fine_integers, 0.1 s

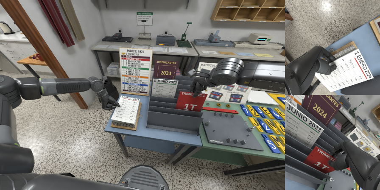R 488 -220 227, -5 0 -100, 100 -2 -5, 10, tips 15 34 124, 24 59 125, 6 59 125, -10 40 66, -21 39 60. L 458 242 73, 7 -76 -65, 5 -65 76, 1, tips 14 -37 124, 24 -54 127, 5 -53 126, -10 -43 56, -22 -42 51. Base. Head 8 45. Camera 73 12 601, 70 10 -71, 14 -99 0
48827,-22009,22711,-22169,-21774,634,1015,1476,3419,12425,2374,5937,12497,608,5931,12510,-1034,4030,6562,-2116,3896,5964,45799,24186,7320,22765,972,473,143,1437,-3707,12392,2437,-5428,12658,523,-5272,12555,-1022,-4263,5617,-2181,-4158,5106,0,0,0,1406,7861

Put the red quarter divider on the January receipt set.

48693,-21960,22706,-21952,-21573,1012,351,1475,3815,12420,2373,5544,12494,607,5492,12506,-1041,4033,6556,-2158,3867,5982,45760,24244,7199,22846,1042,479,289,1436,-3605,12392,2438,-5572,12654,515,-5357,12540,-1057,-4217,5570,-2115,-4074,5192,-12,15,1,1402,7861
